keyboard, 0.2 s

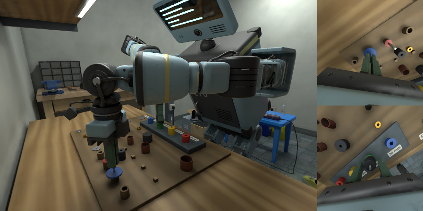R -1 224 667, -1 100 1, -13 -1 99, 42. L -123 239 362, 0 100 0, 18 0 98, 5. Base. Camera 308, -1 25 97, 100 3 0

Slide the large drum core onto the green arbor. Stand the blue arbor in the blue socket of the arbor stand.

R> r5 L> r3 x5
